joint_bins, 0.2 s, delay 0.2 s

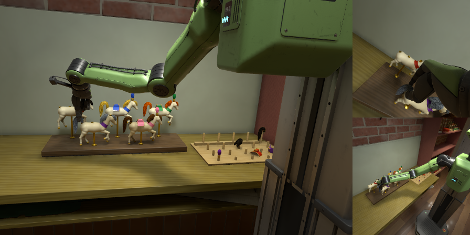R joints 20 41 72 -85 76, 484 -584 144, 2 -5 -100, 4 -100 6, 8, tips 14 30 124, 15 61 125, 7 45 63, -10 43 56. Torso joints 811. Base. Camera 293 421 412, -19 -95 -25, -98 17 7

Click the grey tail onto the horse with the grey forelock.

127 131 135 120 128 26 128 128 128 128 128 128 127 128 131 128 128 131 128 128 128 128
